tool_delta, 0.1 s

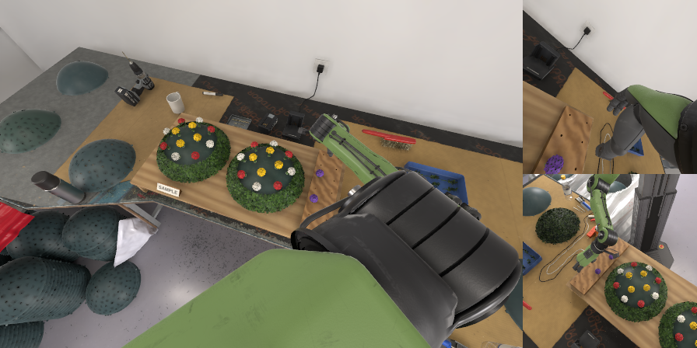R 287 655 506, 28 96 -9, 55 -9 83, 68, tips 15 5 124, 24 88 125, 7 88 125, -10 40 66. Head -33 60. Camera 939, 0 87 50, 100 0 0

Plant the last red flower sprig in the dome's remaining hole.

R491505512499498499501t500501500i500500500m500500500r500500500 E501500
